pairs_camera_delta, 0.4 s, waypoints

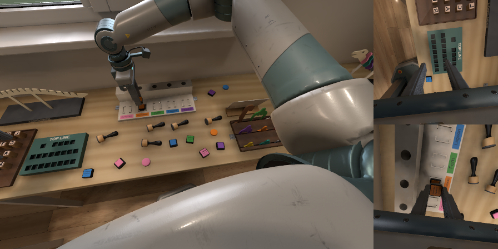R -212 -110 620, 1 53 85, 18 83 -52, 31. L -511 60 386, 0 52 85, -19 -84 52, 50. Base. Camera 547, 0 -53 -85

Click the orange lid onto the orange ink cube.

R: position x=+0 y=+12 z=+21 rotation rx=+0.2 ry=+0.2 rz=+1.0 grip=-10 | L: position x=+0 y=+0 z=+0 | base forward=+0 left=+0 turn_left=+0.0
